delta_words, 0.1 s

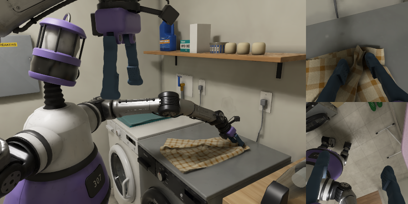R -54 73 392, 0 100 0, -26 0 -97, 100. L 444 550 1123, 64 75 16, 41 -16 -90, 34. Camera 582, -1 26 96, 100 3 0

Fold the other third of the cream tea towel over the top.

R right 0 L away 1 tipnear 5 cw 2 tipright 3 open 1
